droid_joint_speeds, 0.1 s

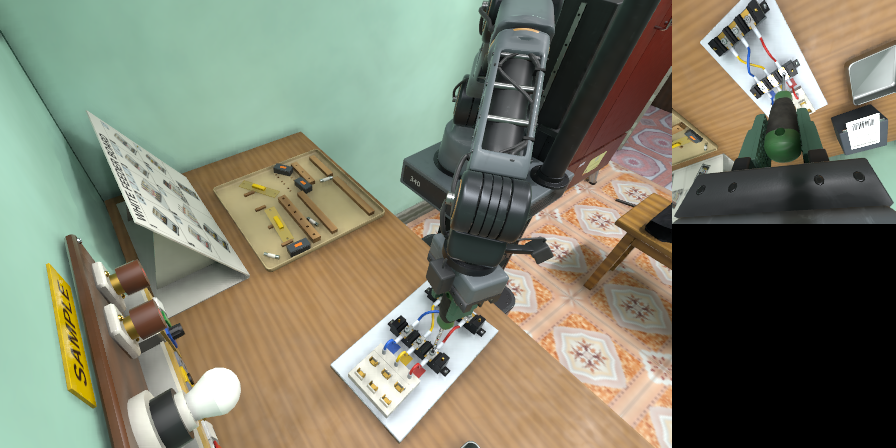R joints -36 32 83 1 65 -128, 479 303 1012, -1 1 -100, 28 96 1, 31. Torso joints 499. Base. Camera 796 447 1484, -41 -56 -72, -81 58 0

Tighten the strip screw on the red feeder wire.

[0.00, -0.04, 0.06, -0.02, -0.04, 2.16, 0.77, 0.000, 0.000, 0.000, 0.00]
